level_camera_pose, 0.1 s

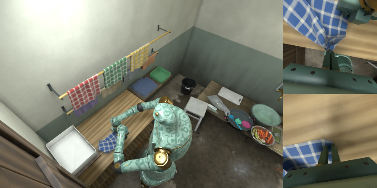R -197 1461 717, 0 100 -1, 66 1 75, 12. L -118 1364 588, -2 100 3, 67 -1 74, 2. Base. Camera 2275, 3 76 65, 100 -4 0
R451865429500600499566501575012 L471841397498600503567499574002 B500500500

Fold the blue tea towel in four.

R451866429500600499567500575013 L471841397498600503567499575000
